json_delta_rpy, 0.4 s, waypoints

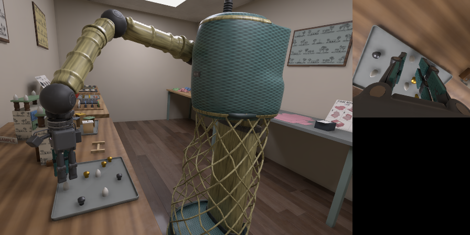R 781 195 66, 0 -1 -100, 29 -96 1, 34. Base. Camera 719 800 394, -45 -86 -25, -89 45 6

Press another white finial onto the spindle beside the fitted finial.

{"arm": {"position": {"x": 1.3, "y": -0.9, "z": -11.1}}}
